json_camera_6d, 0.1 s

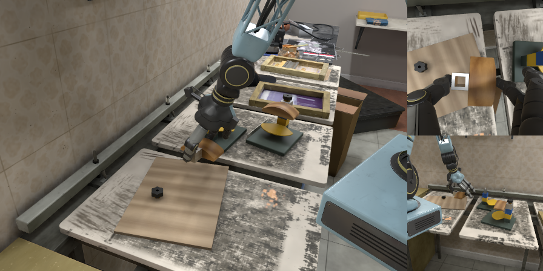R -10 28 958, -32 68 66, 53 -44 72, 86, tips 0 -58 176, 30 105 171, 0 52 178, -30 105 171. Camera 600, 4 -87 -49
{"arm": {"position": [-0.010, 0.028, 0.958], "rotation": [-0.783, -0.580, 0.224, 0.534, -0.443, 0.720], "gripper": 0.086, "thumb": [0.000, -0.058, 0.176], "index": [0.030, 0.105, 0.171], "middle": [0.000, 0.052, 0.178], "ring": [-0.030, 0.105, 0.171]}}

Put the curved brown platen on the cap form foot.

{"arm": {"position": [-0.006, 0.002, 0.959], "rotation": [-0.794, -0.557, 0.243, 0.529, -0.438, 0.727], "gripper": 0.072, "thumb": [0.000, -0.025, 0.171], "index": [0.030, 0.098, 0.176], "middle": [0.000, 0.004, 0.165], "ring": [-0.030, 0.098, 0.175]}}
